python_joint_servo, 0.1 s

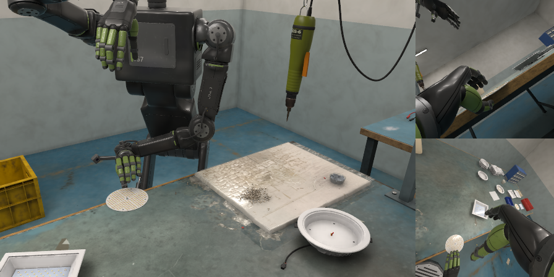R joints 112 11 -78 102 -103 102 -91, 424 43 406, 0 0 -100, 100 0 0, 96, tips 15 -12 123, 21 106 124, 4 106 125, -13 107 122, -28 104 102. L joints 11 -5 -82 68 -85 -106 104, 369 -16 14, 80 38 -46, -42 -19 -89, 41, tips 15 -18 124, 21 -75 125, 4 -74 125, -12 -76 122, -28 -77 109. Torso joints 461. Camera 1239 382 591, -90 -15 -41, -17 99 2
right.servo_j([1.955, 0.184, -1.359, 1.782, -1.792, 1.780, -1.596])
right.gripper.move(0.096)
right.move_thumb(0.015, -0.012, 0.123)
right.move_index(0.021, 0.106, 0.124)
right.move_middle(0.004, 0.106, 0.125)
right.move_ring(-0.013, 0.107, 0.122)
right.move_little(-0.028, 0.104, 0.102)
left.servo_j([0.193, -0.082, -1.423, 1.180, -1.485, -1.847, 1.808])
left.gripper.move(0.041)
left.move_thumb(0.015, -0.018, 0.124)
left.move_index(0.021, -0.075, 0.125)
left.move_middle(0.004, -0.074, 0.125)
left.move_ring(-0.012, -0.076, 0.122)
left.move_little(-0.028, -0.077, 0.109)
torso.move(0.461)

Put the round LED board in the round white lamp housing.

left.servo_j([0.196, -0.085, -1.415, 1.145, -1.476, -1.836, 1.840])
left.gripper.move(0.033)
left.move_thumb(0.015, -0.022, 0.124)
left.move_index(0.021, -0.070, 0.125)
left.move_middle(0.004, -0.069, 0.125)
left.move_ring(-0.012, -0.071, 0.122)
left.move_little(-0.028, -0.072, 0.109)
